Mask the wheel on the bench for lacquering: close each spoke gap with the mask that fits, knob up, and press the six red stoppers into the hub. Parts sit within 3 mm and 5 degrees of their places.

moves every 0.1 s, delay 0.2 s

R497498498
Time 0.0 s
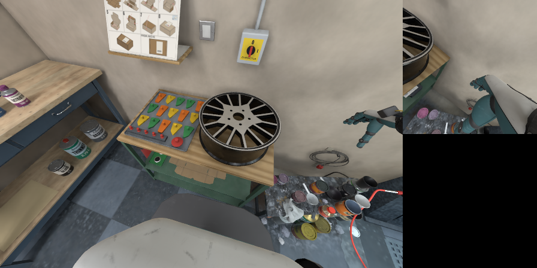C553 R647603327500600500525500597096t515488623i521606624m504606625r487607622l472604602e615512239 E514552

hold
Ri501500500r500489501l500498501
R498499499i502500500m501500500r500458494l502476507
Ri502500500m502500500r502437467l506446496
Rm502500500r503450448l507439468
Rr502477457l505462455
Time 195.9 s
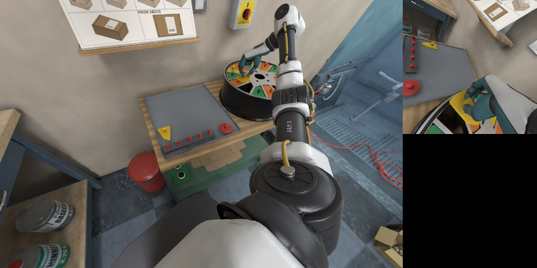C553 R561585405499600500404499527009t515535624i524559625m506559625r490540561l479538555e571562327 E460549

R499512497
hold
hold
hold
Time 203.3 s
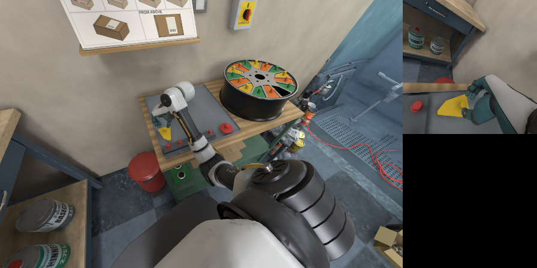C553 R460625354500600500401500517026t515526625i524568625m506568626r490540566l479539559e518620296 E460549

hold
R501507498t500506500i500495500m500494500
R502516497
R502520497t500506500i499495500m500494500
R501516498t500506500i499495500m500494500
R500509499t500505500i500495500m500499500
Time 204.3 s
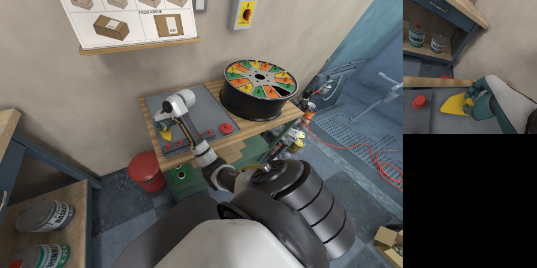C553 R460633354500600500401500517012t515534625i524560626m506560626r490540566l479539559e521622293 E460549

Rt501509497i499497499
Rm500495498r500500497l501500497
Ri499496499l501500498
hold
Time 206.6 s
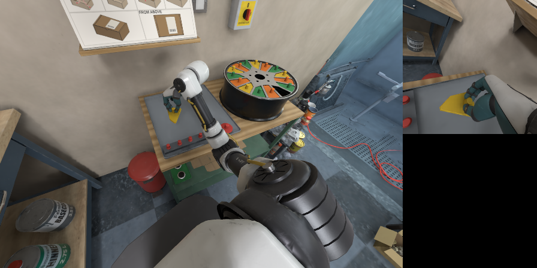C553 R474606365500600500411500546010t515535624i523560625m506559625r490540562l480538555e532611310 E460549

R544474527500525499500
R545476526501525499500
R546477526501525500500
R546479525501526500500
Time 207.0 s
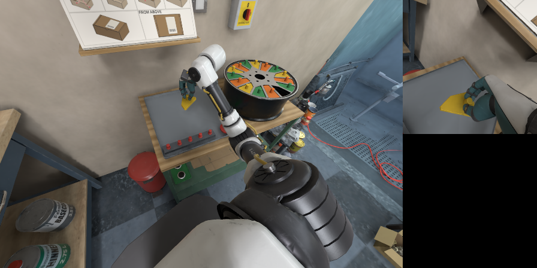C553 R493595378500600499434501575010t515535624i523560625m506559625r490540562l480538555e551599319 E460549

R547480524500526500500
R547482522500526500500
R549483522500526499500
R549485520500526499500
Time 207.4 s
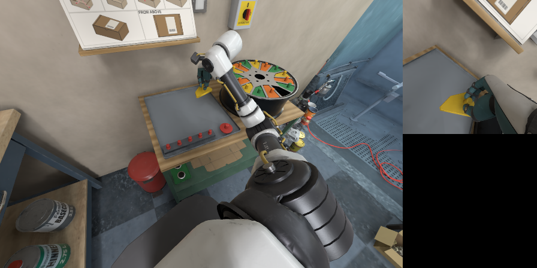C553 R509588387500600500460500592010t515535624i523560625m506559625r490540562l480538555e561592321 E460549

R550485520500526500500
R550486518501526500500
R551487517501526499500
R550488515500526499500
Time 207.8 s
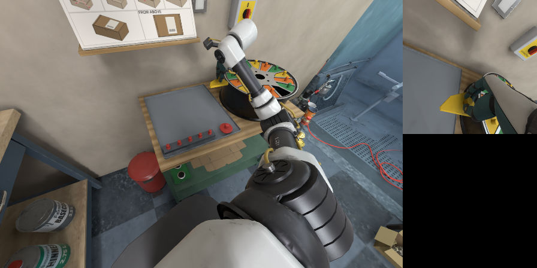C553 R528583396500600499494501600010t515535624i523560625m506559625r490540562l480538555e571582321 E460549

R550489514500527500500
R551491512500527500500
R551493510500527499500
R552494507500528499500
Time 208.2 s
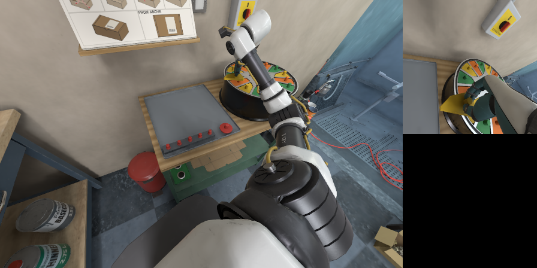C553 R550578403499600500534501594010t515535624i523560625m506559625r490540562l480538555e575575322 E460549

R551496505500528499500
R551497503501528499500
R550500502500527499500
R549501499500527499500
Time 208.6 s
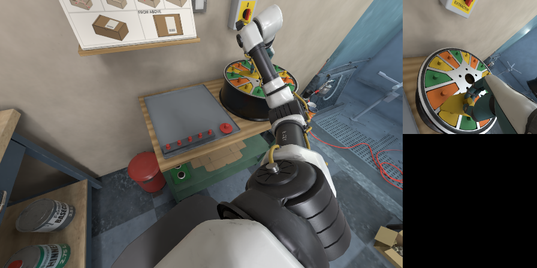C553 R568577406499600500563501578010t515535624i523560625m506559625r490540562l480538555e573574323 E460549

R548503496500528499500
R547506493500528499500
R546508491500528499500
R544511487500528499500
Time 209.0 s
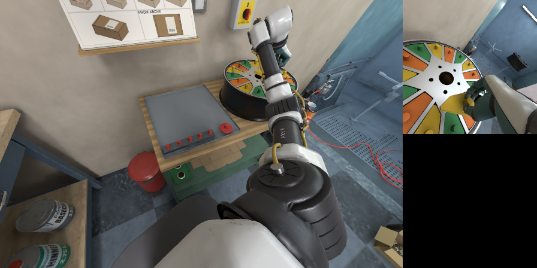C553 R590578407500600500589501545010t515535624i523560625m506559625r490540562l480538555e569571326 E460549

R541514484500527499500
R535517484500524499500
R526519485501519500500
R514520490501511500500
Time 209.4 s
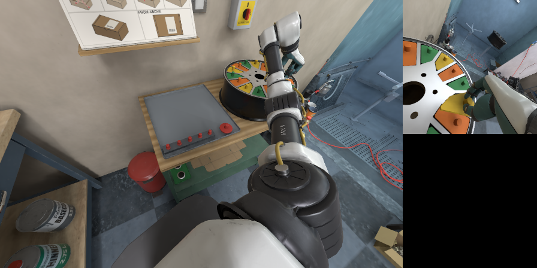C553 R607583403500600499599500510010t515535624i523560625m506559625r490540562l480538555e568568327 E460549

R505518493
R500511496
hold
R499499497500500500500
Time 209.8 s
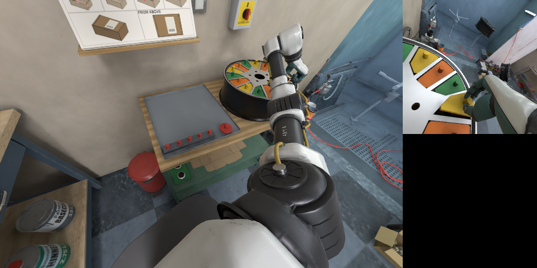C553 R613591400500600500600500497010t515535624i523560625m506559625r490540562l480538555e572570325 E460549

hold
hold
R498499498500499500500
R497501497500497500500
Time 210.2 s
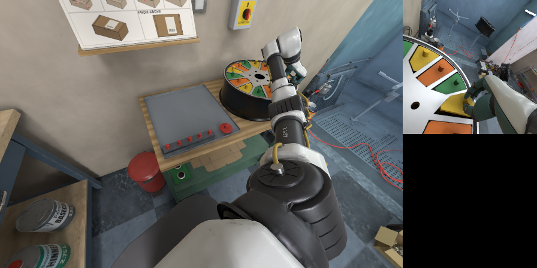C553 R613592400500600500600500497010t515535624i523560625m506559625r490540562l480538555e572571325 E460549

R497502497
R499502496
R499501497
R499502497
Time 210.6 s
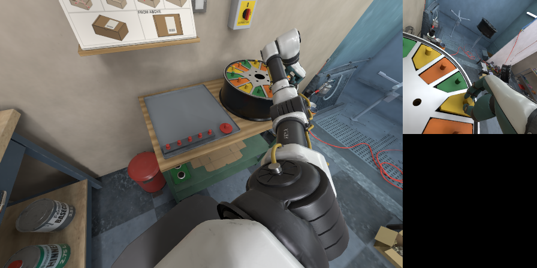C553 R612593400500600500600500499010t515535624i523560625m506559625r490540562l480538555e574571324 E460549

R499502497
R500503497
R500504497
R500505497
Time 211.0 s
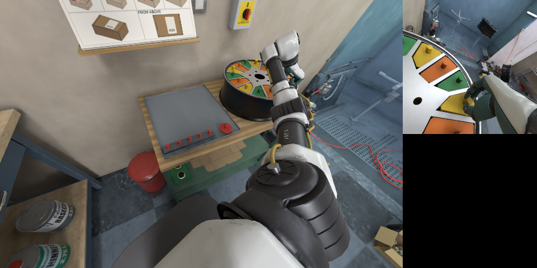C553 R612595400500600500600500499010t515535624i523560625m506559625r490540562l480538555e574572323 E460549

R499503497
hold
hold
R500498497
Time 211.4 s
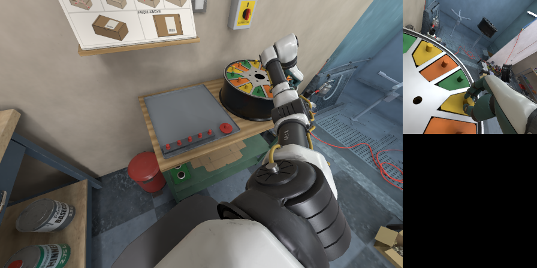C553 R612597400500600500600500499010t515535624i523560625m506559625r490540562l480538555e575572322 E460549

hold
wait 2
R499499496
hold
hold
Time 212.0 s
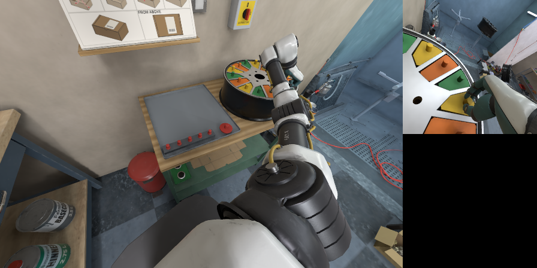C553 R612597400500600500600500499010t515535624i523560625m506559625r490540562l480538555e575572322 E460549

hold
Rt500506498i499497499m500496498l500500499
Rt500502500i500499500m500499500l500500499
R500498497t500499500i500501500m500501500l500500501
Rt500497500i500503500m500503500l500500501
Rt500495500i500505500m500505500
Rt500493500i500508500m500508500r500500502l500500502
